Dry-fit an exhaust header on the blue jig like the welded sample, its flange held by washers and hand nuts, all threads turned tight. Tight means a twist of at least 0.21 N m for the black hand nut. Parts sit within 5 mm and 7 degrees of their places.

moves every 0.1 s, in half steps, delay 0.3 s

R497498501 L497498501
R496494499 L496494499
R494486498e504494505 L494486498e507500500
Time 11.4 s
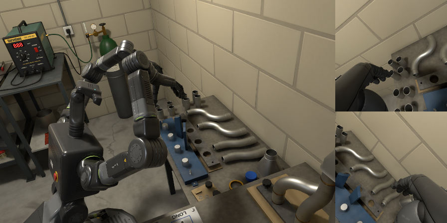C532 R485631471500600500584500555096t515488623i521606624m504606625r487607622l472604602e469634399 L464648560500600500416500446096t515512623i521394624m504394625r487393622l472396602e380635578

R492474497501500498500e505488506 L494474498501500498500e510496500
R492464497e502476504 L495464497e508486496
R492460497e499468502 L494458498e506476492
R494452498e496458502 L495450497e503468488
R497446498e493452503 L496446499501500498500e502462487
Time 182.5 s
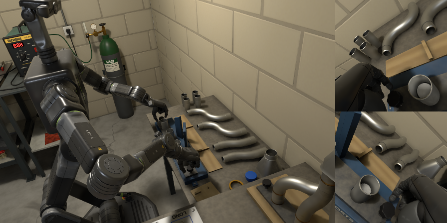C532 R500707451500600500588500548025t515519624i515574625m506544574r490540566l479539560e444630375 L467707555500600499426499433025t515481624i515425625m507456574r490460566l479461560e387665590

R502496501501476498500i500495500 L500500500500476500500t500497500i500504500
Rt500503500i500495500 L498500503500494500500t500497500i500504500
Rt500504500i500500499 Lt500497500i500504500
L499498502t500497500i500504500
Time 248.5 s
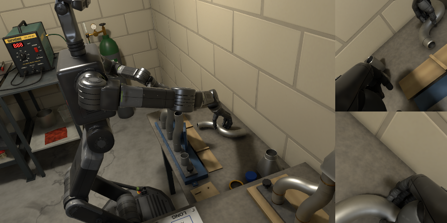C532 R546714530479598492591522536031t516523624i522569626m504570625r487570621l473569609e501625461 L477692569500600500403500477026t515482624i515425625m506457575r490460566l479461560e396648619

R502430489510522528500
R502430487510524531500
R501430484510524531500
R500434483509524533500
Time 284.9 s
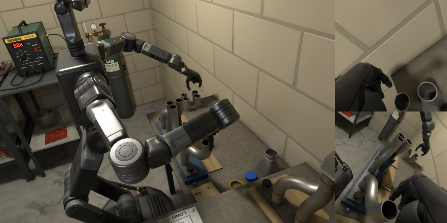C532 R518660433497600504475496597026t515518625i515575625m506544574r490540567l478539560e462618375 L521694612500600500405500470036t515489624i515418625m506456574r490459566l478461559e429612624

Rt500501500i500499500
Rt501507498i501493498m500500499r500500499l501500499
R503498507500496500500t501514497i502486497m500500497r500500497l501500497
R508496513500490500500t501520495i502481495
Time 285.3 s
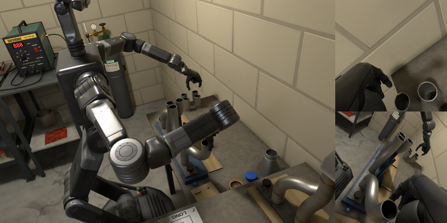C532 R518660433497600504475496597021t515521625i515571626m506543574r490540567l478539560e462618375 L521694612500600500405500470036t515489624i515418625m506456574r490459566l478461559e429612624

R514494519499482497500m500500497r500500497l501500497
R519494522499476497500t501521495i502481495m500500497r500500497l501500497
R521494529499472497500t502522494m500500497r500500497
R524492536498468499500i503480494m500500497r500500497l500500498
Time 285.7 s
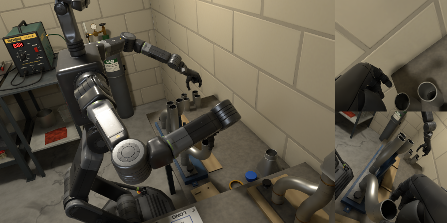C532 R520660435497600504471496596019t515522624i515569625m506544572r490540564l479539557e465622378 L521694612500600500405500470036t515489624i515418625m506456574r490459566l478461559e429612624

R523492540497464498500t502522494m500500497r500500497l500500498
R524492546498462496500t502523494i504478493m500500497l500500498e560512561
R521490548498460496500m500500497r500501497l500501498e558496557
R519490550498460496500t502526492i504475491m500500497e557486556
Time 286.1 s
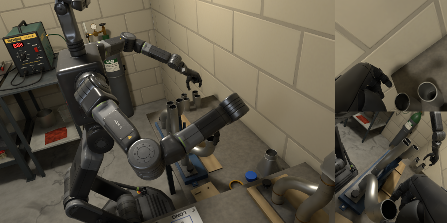C532 R525659440497600502452497588018t515523624i515569625m506544568r490540560l479539554e476628388 L521694612500600500405500470036t515489624i515418625m506456574r490459566l478461559e429612624

R517492550499460497500l500501499e550482554
R514494551499460497500m500501498r499501499l500501499e548480554
R509494550498460499500e544480557
R509496550498460499500e541478557
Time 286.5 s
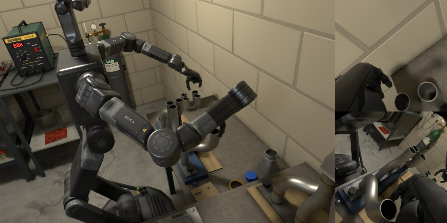C532 R530658450499600501430499572018t516523624i516569625m506544564r491541557l479540552e487626399 L521694612500600500405500470036t515489624i515418625m506456574r490459566l478461559e429612624

R507496551500460500500r500501499l500501499e538478558
R504496551500462500500e534480557
R498496552501462498500e532474553
R495496550501460498500e528468551
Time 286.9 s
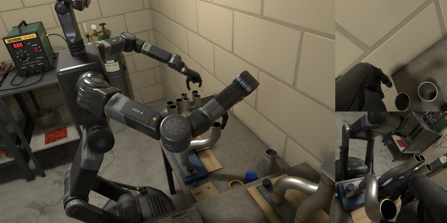C532 R532658460500600500413500550019t516523624i516569625m506545563r490541557l478541551e495622410 L521694612500600500405500470036t515489624i515418625m506456574r490459566l478461559e429612624

R492496548500460500500e527462550
R489496548498460499500e524468553 L498498499
R486496549500460500500e519466550
R483496549500460500500e515470549
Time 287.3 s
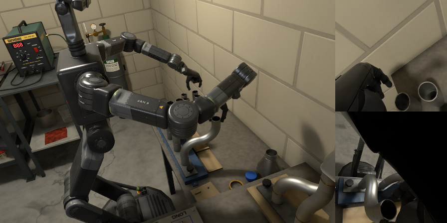C532 R532658470500600500403500524019t516523624i516569625m506545563r490542556l478542551e501616420 L521694612500600500405500470036t515489624i515418625m506456574r490459566l478461559e428611624

R480496547500462500500e513472548
R476496546501460498500e512476547
R472496544501460498500e510480546
R469496542500460500500e507482543
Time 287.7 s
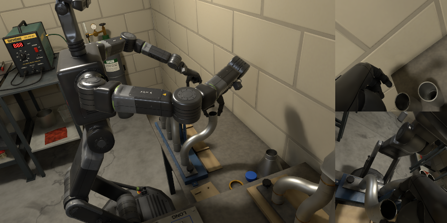C532 R530658480500600500400500497019t516523624i516569625m506545563r490542556l478542551e504610430 L521694612500600500405500470036t515489624i515418625m506456574r490459566l478461559e429612624

R467496538500460500500e506480541
R465496537500460500500e505480539
R462496535500460500500e505476539
R460496533502462501500e502470536
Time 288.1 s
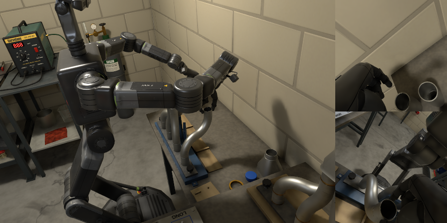C532 R525658489500600500405500470019t516523624i516569625m506545563r490542556l478542551e506606438 L521694612500600500405500470036t515489624i515418625m506456574r490459566l478461559e429611624

R458496529502462501500e502468536
R456496526500460500500e501468534
R454496522500460500500e499466530
R453494519501462498500e497466529 Le504494498
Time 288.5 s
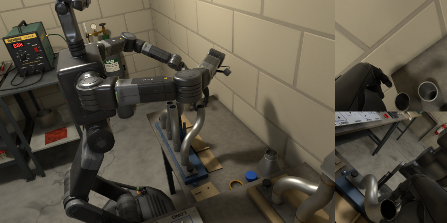C532 R517658496500600500416500445019t516523624i516569625m506545563r490542556l478542551e506601445 L521694612500600500405500470036t515489624i515418625m506456574r490459566l478461559e429611624

R454496517501464498500e496466527
R458498512500466500500e495466528
R463496508502470501500e495464525
R468498505502474501500t503525492r500501500e494466520
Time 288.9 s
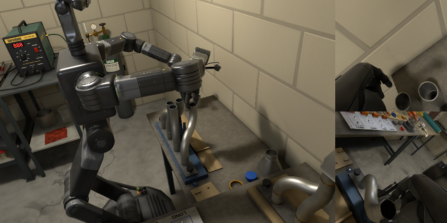C532 R508658501500600500434500425019t516523624i516569625m506545563r490542556l478542551e506594451 L521694612500600500405500470036t515489624i515418625m506456574r490459566l478461559e429611624

R474498502500480500500e494472520
R481500499500486500500e494476515
R488500499
hold
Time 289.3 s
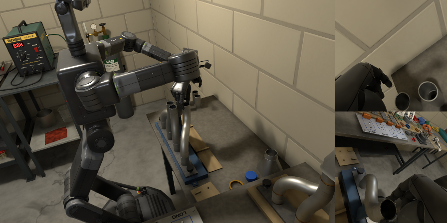C532 R501658503500600500450500413019t516523624i516569625m506545563r490542556l478542551e505588455 L521694612500600500405500470036t515489624i515418625m506456574r490459566l478461559e429611624

hold
hold
L499496497
R498498496e499494502 L501488491498500499500
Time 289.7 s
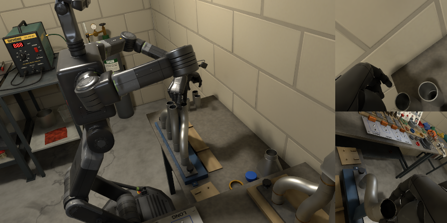C532 R500658503500600500454500411018t517524624i516569625m506545563r490543556l478542551e504586456 L521694612500600500405500470036t515489624i515418625m506456574r490459566l478461559e429611624

R498496496503498499500e497486501 L502482487497502501500
R497496493503496499500e496482502 L499490494500500500500
R496496492504496501500e497484498 L495506504
R497494491e498488496 L494512505
R497496493t500520495i501481495 L498504503502500501500
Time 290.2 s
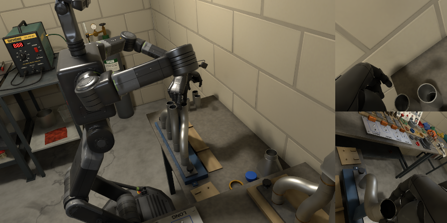C532 R500658503500600501455501411018t517523624i516569625m506545563r490543556l478542551e504584456 L522692611500600499405500470036t515489624i515418625m506456574r490459566l478461559e429610624

Rt500507499i500494499
R499498494t500499500i500501500
Rt501499500i501501500
Rt501499500i501502500
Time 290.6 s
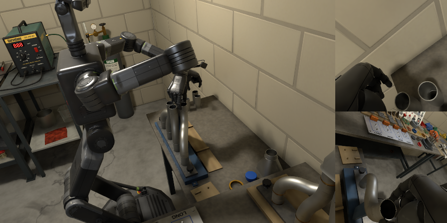C532 R499658502500600502456502410019t516523624i515569625m506545563r490543556l478542551e503582455 L521694612500600500405500470036t515489624i515418625m506456574r490459566l478461559e429611624

Rt501500500i501503500
Rt500496499i500506500m500500502r500499501l500499501
Rt499495499i499507500m500499506r500498504
Rr500499504l500499504
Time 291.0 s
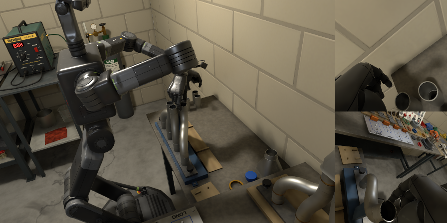C532 R499658502500600502456502410024t516519625i516570625m506545563r490543556l478542551e504582455 L521694612500600500405500470036t515489624i515418625m506456574r490459566l478461559e429611624

Rt499498500m500500506r500499507l501499504
Rt499501500m500500506l501499506
Rr500499505
R498494499r500500502l500499504
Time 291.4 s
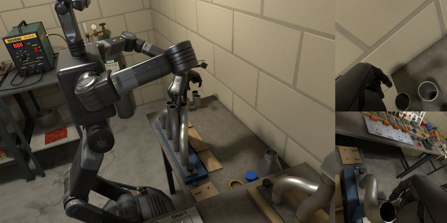C532 R499658502500600502456502410032t516514624i515577625m506544568r490541560l478540553e503582455 L521694612500600500405500470036t515489624i515418625m506456574r490459566l478461559e429611624

R498484499m500500501r500500502l500500502
R498470496m500500501
R501458488
R505452479502500501500
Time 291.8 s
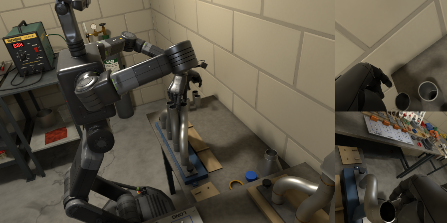C532 R499657502500600502456502410031t515515624i515578625m506544573r490540565l479539559e503582455 L521694612500600500405500470036t515489624i515418625m506456574r490459566l478461559e429611624

R513466453501500503500
R522484425499500504500
R531504402499500504500
R533512394e495506412
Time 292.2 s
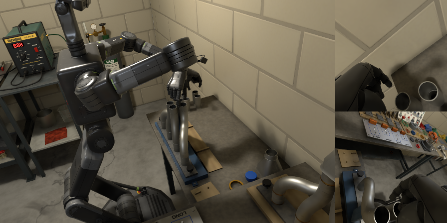C532 R500649500499600503456502410031t515515624i515578625m506544574r490540566l479539559e503577449 L521694612500600500405500470036t515489624i515418625m506456574r490459566l478461559e429611624

R526518394e489504413
R520516400499500497500e484504417
R512510409e481504422
R508502418499500494500e478500429
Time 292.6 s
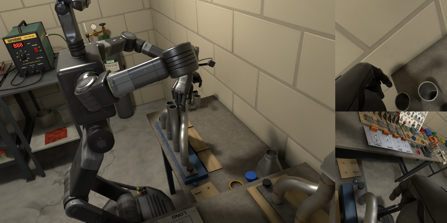C532 R506650481497600503456501410031t515515624i515578625m506544574r490540566l479539559e502578432 L522694612500600500405500470036t515489624i515418625m506456574r490459566l478461559e429611624

R506498431
R504500447
R503500471
R501498488
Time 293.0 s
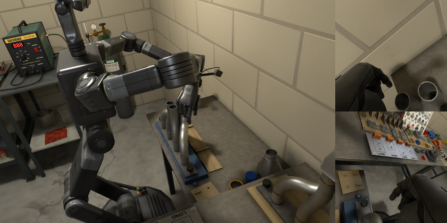C532 R509652464499600503456502410031t515515624i515578625m506544574r490540566l479539559e497579417 L521694612500600500405500470036t515489624i515418625m506456574r490459566l478461559e429611624

hold
hold
hold
hold
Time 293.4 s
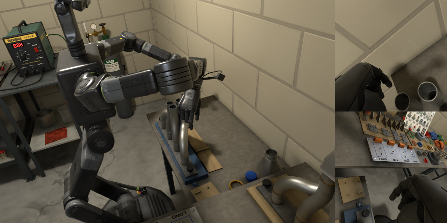C532 R510652458499600502456502410031t515515624i515578625m506544574r490540566l479539559e496579413 L521694612500600500405500470036t515489624i515418625m506456574r490459566l478461559e429611624

hold
R498498496
L498496496
hold
hold
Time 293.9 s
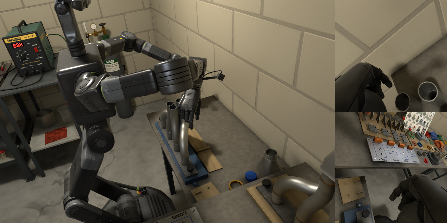C532 R510652458499600502456502410031t515515624i515578625m506544574r490540566l479539559e496579413 L521694612500600500405500470036t515489624i515418625m506456574r490459566l478461559e429611624

hold
Ri500501500
Rt500497501i500505501m500500504
Rt500489502i503514502m499505523
Rt500480501i505518501m498528544
Rt500477498i506522498m498552544
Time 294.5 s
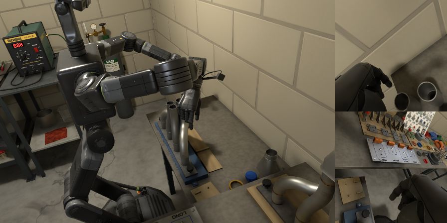C532 R510652458499600502456502410032t515515624i515579626m506544575r490540566l479539559e496579413 L521693612500600500405500470036t515489624i515418625m506456574r490459566l478461559e429611624

Rt500483497i506515497m500552527
Rm503538508
Rm502518500
hold
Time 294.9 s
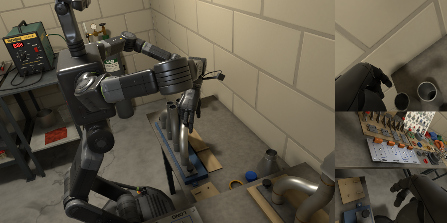C532 R509652458499600502456502410090t515491624i522604625m504588625r490540566l479539559e496579413 L521693612500600500405500470036t515489624i515418625m506456574r490459566l478461559e429611624

hold
hold
hold
R513490499502496501500t500508501i500497501m500497500 L498512499
R533484498504492501500t500514501i500492501m500491500 L498526499t500497500i500503500
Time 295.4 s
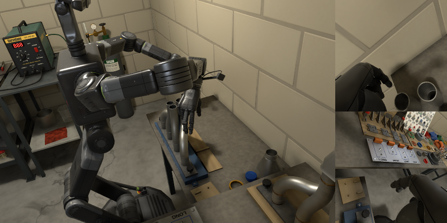C532 R509652458499600502456502410096t515488623i524606624m506606625r490540566l479539559e496579413 L521693612500600500405500470036t515489624i515418625m506456574r490459566l478461559e429611624

R556488497507484500500t500516501i500489501m500487500 L498536499t500495500i500505500
R571498495510476500500t500508500i500487500m500487500 L498536499i500505500
R585510493510470500500t500506500i500489500m500489500 L499530497t500496500i500505500
R593518491510466500500t500508500i500498500m500498500r500500499 L499524497t500496500i500505500
R593526491508464498500t500503500i500499500m500499500r499500500e510512517 L498512499i500505500
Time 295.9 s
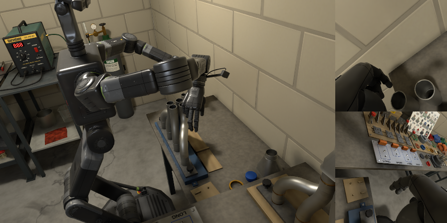C532 R517651458498600506463505407079t515502624i524596625m506596625r490540566l479539559e496579414 L521699612500600500405500470032t515485624i515421625m506456574r490459566l478461559e430615622

R592530490508462498500i500498500m500499500r500499500 Lt500496500i500505500
R587534489507460497500m500497500r500500501 Lt500496500i500505500
R586536488505460496500 Lt500496500i500505500
R583538489502460494500 L498498499t500496500i499500500
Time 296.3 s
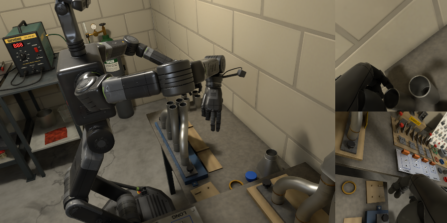C532 R536655457496599512485511402067t515508624i524590625m506590625r490540566l478539559e498582417 L521704611500600500405500470025t515481624i515427625m506456574r490459566l478461559e431617622

R581542488500460493500 L498496499t500496499i500504499
R578544488499460494500r500500499 L498484499t500489498i501512497m500500498r500500498l501500498
R577546490497460493500 L498466499t501483496i503520495m500500497r500500497
R574548490496460492500 L498444499t501481495i503520494m500500497l501500497
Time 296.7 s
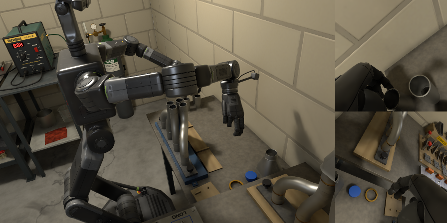C532 R553662455494599513512513402065t515507624i524587625m506587625r490540567l478539559e501587420 L521703611500600500405500470021t515478625i515428626m506456574r490459566l478461559e431617622

R573550489494462491500 L498430496t501480495i503520495m500500497r500500497
R568550489494464491500 L498412492m500500497r500500497l500500498
R567550487492464490500 L496400485m500500497l500500498e487450513
R558548489491468492500 L495392472t502480495i502520494m500500497r500500497l500500498e492446509
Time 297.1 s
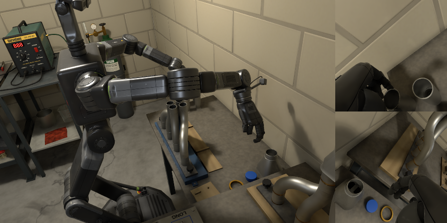C532 R569672453494599509539511408066t515507624i524587625m506587625r490540566l478539559e504594426 L521696611500600500405500470019t515478624i515431625m506456571r490459563l479461557e429612624

R547544491493474493500 L492392458e494450505
R533538494496480492500 L491396443497504505500m500500497r500499497l500499498e499456502
R522532496497486493500 L485404429494508508500e507458497
R509518497498492496500 L483416415493510510500m500500497r500499498l500499498e513462492
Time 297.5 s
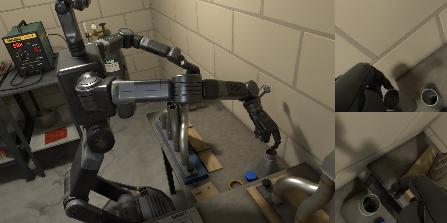C532 R582682450497600502559504419066t515507624i524587625m506587625r490540566l478539559e505602432 L521677608500600500405500470019t515478624i515431625m506456567r490460560l479460554e426603626

R503504499 L479426406494510508500e518462488
L477438402494510508500
L475444398495510507500m500499499r500499499l500499499
R498496499 L475448395497510505500
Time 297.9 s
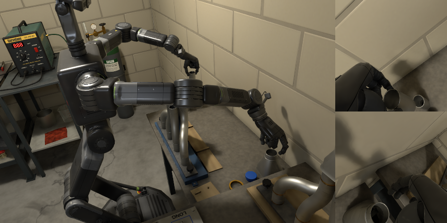C532 R586687450500600500566500425066t515507624i524587625m506587625r490540566l478539559e505606434 L518659593495600497403495475019t515478624i514431625m506456564r490459557l478459552e428595625

L472454392498510503500
L471458390499510502500e535470473
L469460389498510499500e540468467
L468464391501510496500e543470462
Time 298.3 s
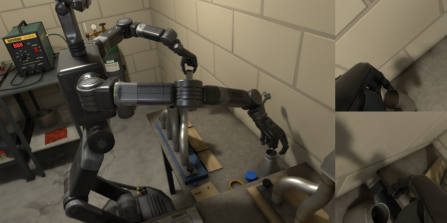C532 R586688450500600500566500425066t515507624i524587625m506587625r490540566l478539559e505606434 L513649573491599495402490481019t515478624i514431625m506455563r490458556l478458551e433590621

L467466388502510494500e548472455
L468468391503510495500e549470449
L466468390503508492500
L466472394503508492500
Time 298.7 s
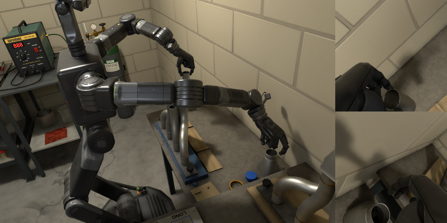C532 R586688450500600500566500425066t515507624i524587625m506587625r490540566l478539559e505606434 L508642551492600496401492488019t515478624i514431625m506455563r490458556l478458551e442583614

L468476401503506492500
L473482416503504495500
L477486431503502495500
L482494449
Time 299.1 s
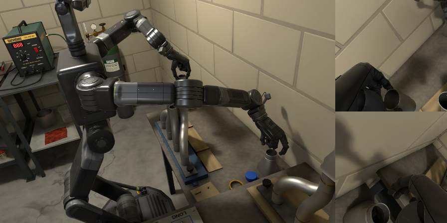C532 R586688449500600500566500425066t515507624i524587625m506587625r490540566l478539559e505606434 L502636529497600498400497494019t515478624i514431625m506455563r490458556l478458551e452578601

L485500465e516492470
L491500482e509494484
Lt500480495r499499500e503496492
hold
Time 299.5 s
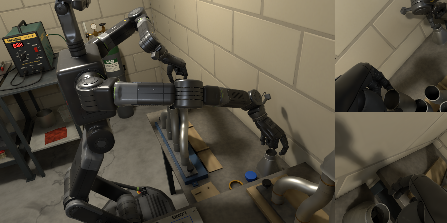C532 R586688449500600500566500425066t515507624i524587625m506587625r490540566l478539559e505606434 L498635516500600501400500495019t515478624i514431625m506455563r490458556l478458551e457575592

hold
L498498503
hold
hold
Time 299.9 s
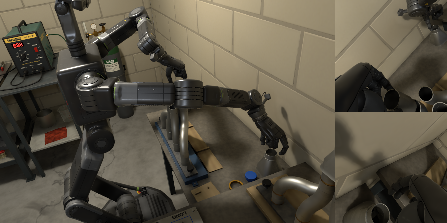C532 R586688450500600500566500425066t515507624i524587625m506587625r490540566l478539559e505606434 L498635514500600500400500495019t514478624i514431625m506455563r490457556l478458551e458575591

R496496502 L497498505
hold
hold
L496498502
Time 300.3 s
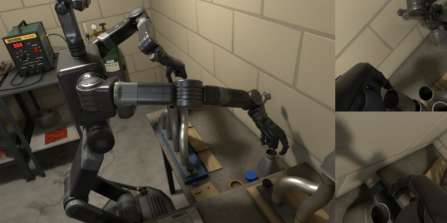C532 R586688449500600500566500425066t515507624i524587625m506587625r490540566l478539559e505606434 L498635514500600500400500495019t514478624i514431625m506455563r489457556l478458551e458575591

hold
hold
L496498499
L495502497
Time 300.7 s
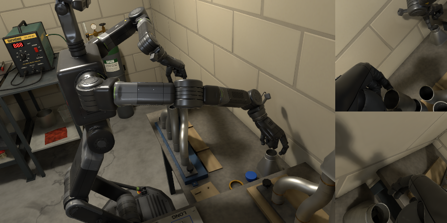C532 R586688450500600500566500425066t515507624i524587625m506587625r490540566l478539559e505606434 L498635515500600500400500495019t514478624i514431625m506455563r489457556l478458551e458575591

L495504494
L493506493503500499500
L495506494
L495508497
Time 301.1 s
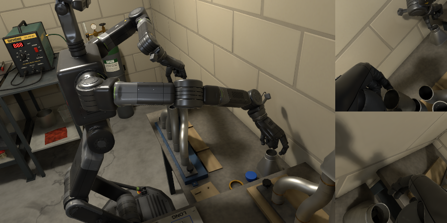C532 R586688450500600500566500425066t515507624i524587625m506587625r490540566l478539559e505606434 L497636514500600500400500495019t514478624i514431625m506455563r489457556l478458551e458576591

L497508501
L496508502
L496510502
L497510501
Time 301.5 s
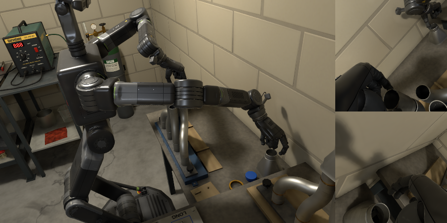C532 R586688449500600500566500425066t515507624i524587625m506587625r490540566l478539559e505606434 L497638513500600502400500495019t514478624i514431625m506455563r489457556l478458551e459576589

L497510501
R497496501 L497508501
L497510501
L497510501
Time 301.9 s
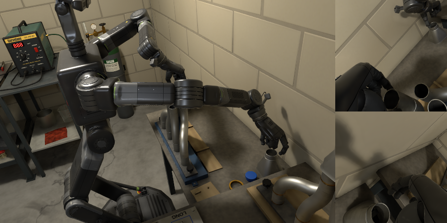C532 R586688450500600500566500425066t515507624i524587625m506587625r490540566l478539559e505606434 L497640513500600502400500495019t514478624i514431625m506455563r489457556l478458551e460578589

L496510502t502480495
L496508502
L496506502
hold
